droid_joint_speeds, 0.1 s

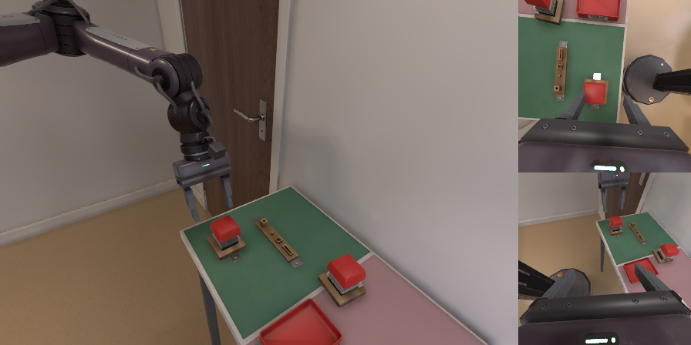R joints 17 89 -27 136 -43 20 -129, 359 -138 220, 12 75 -65, 99 -7 10, 110. L joints 96 63 -107 114 -62 6 -118, 445 199 135, 6 -31 -95, -98 -20 0, 70. Torso joints 808. Camera 373 -240 529, 32 76 -56, 93 -37 2

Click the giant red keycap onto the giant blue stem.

[0.01, -0.02, 0.00, -0.02, -0.03, 0.00, -0.01, 0.00, 0.13, 0.44, 0.11, 0.63, -0.22, -0.04, 0.20, 0.36, 0.000]
